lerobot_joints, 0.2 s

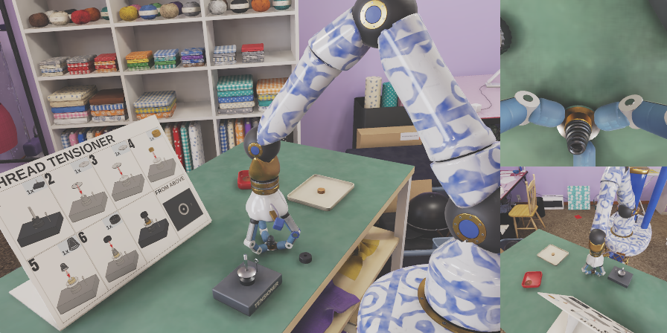R joints 26 29 18 116 -15 37 -8, 457 -80 2, -1 0 -100, 99 17 -1, 28, tips 0 -25 133, 16 9 132, -19 12 132. Torso joints 504. Base. Camera 125 623 565, 42 -81 -42, -90 -43 -7
{"j1.pos": 26.3, "j2.pos": 29.1, "j3.pos": 18.1, "j4.pos": 116.4, "j5.pos": -15.0, "j6.pos": 37.4, "j7.pos": -7.8, "grip.pos": 20, "thumb_x.pos": 0.0, "thumb_y.pos": -24.9, "thumb_z.pos": 132.6, "index_x.pos": 16.2, "index_y.pos": 8.7, "index_z.pos": 131.9, "middle_x.pos": -19.3, "middle_y.pos": 11.9, "middle_z.pos": 132.3, "t1.pos": 504.3, "forward.pos": 0.0, "left.pos": 0.0, "turn_left.pos": 0.0}

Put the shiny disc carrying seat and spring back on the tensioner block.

{"j1.pos": 26.3, "j2.pos": 29.1, "j3.pos": 18.1, "j4.pos": 116.4, "j5.pos": -15.0, "j6.pos": 37.4, "j7.pos": -7.8, "grip.pos": 9, "thumb_x.pos": 0.0, "thumb_y.pos": -21.6, "thumb_z.pos": 131.5, "index_x.pos": 14.5, "index_y.pos": 8.6, "index_z.pos": 130.4, "middle_x.pos": -16.2, "middle_y.pos": 8.9, "middle_z.pos": 130.5, "t1.pos": 504.3, "forward.pos": 0.0, "left.pos": 0.0, "turn_left.pos": 0.0}
